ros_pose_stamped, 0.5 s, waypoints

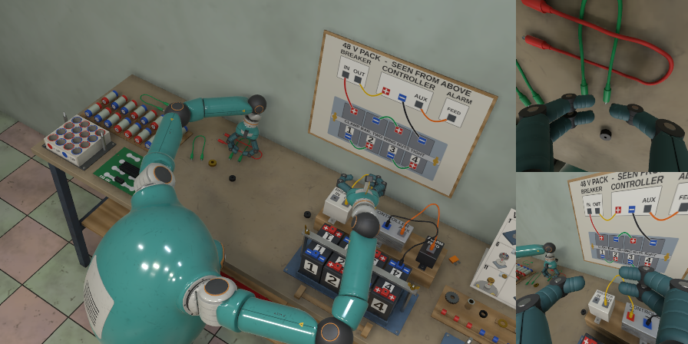R 595 -101 391, 54 81 -24, 83 -55 -1, 42, tips 0 -30 129, 12 29 131, -12 29 131. L 481 453 30, -29 -3 -96, 70 -69 -19, 18, tips 0 18 129, 12 -17 130, -12 -17 130. Base. Camera -250 -936 1603, 35 59 -73, 89 -46 5
right_pose: {position: {x: 0.5955, y: -0.1011, z: 0.3912}, orientation: {x: -0.695, y: -0.368, z: -0.542, w: 0.295}}
right_gripper: {position: 0.0420}
right_thumb: {thumb_x: 0.0000, thumb_y: -0.0303, thumb_z: 0.1293}
right_index: {index_x: 0.0115, index_y: 0.0290, index_z: 0.1309}
right_middle: {middle_x: -0.0115, middle_y: 0.0287, middle_z: 0.1309}
left_pose: {position: {x: 0.4812, y: 0.4527, z: 0.0301}, orientation: {x: -0.910, y: -0.389, z: 0.139, w: 0.044}}
left_gripper: {position: 0.0175}
left_thumb: {thumb_x: 0.0000, thumb_y: 0.0179, thumb_z: 0.1293}
left_index: {index_x: 0.0115, index_y: -0.0167, index_z: 0.1305}
left_middle: {middle_x: -0.0115, middle_y: -0.0168, middle_z: 0.1305}
base: {forward: 0.0000, left: 0.0000, turn_left: 0.000}

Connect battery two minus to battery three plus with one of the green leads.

right_pose: {position: {x: 0.5952, y: -0.1010, z: 0.3911}, orientation: {x: -0.695, y: -0.367, z: -0.542, w: 0.297}}
right_thumb: {thumb_x: 0.0000, thumb_y: -0.0302, thumb_z: 0.1293}
right_index: {index_x: 0.0115, index_y: 0.0292, index_z: 0.1307}
right_middle: {middle_x: -0.0115, middle_y: 0.0288, middle_z: 0.1308}
left_pose: {position: {x: 0.4824, y: 0.4530, z: -0.0046}, orientation: {x: -0.912, y: -0.383, z: 0.138, w: 0.045}}
left_gripper: {position: 0.0179}
left_thumb: {thumb_x: 0.0000, thumb_y: 0.0181, thumb_z: 0.1294}
left_index: {index_x: 0.0115, index_y: -0.0169, index_z: 0.1308}
left_middle: {middle_x: -0.0115, middle_y: -0.0168, middle_z: 0.1308}
base: {forward: -0.0006, left: -0.0003, turn_left: 0.000}
